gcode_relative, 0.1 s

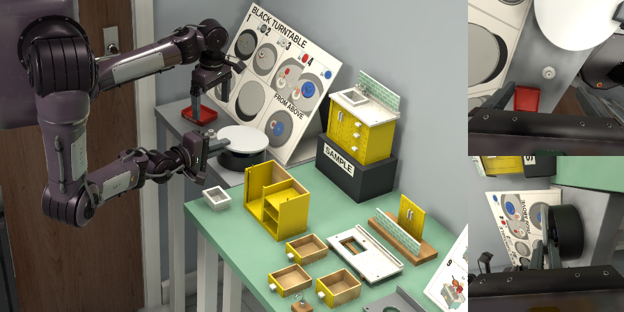R 499 102 68, 93 35 -11, -11 -4 -99, 7. L 518 260 90, 0 0 -100, -85 -53 0, 110. Base. Camera -81 -1435 1154, 30 77 -56, 94 -35 3

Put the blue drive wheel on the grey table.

T1 G91 G1 X0.1 Y-0.1 Z3.4 A0.0 B0.0 C0.0 S0.1
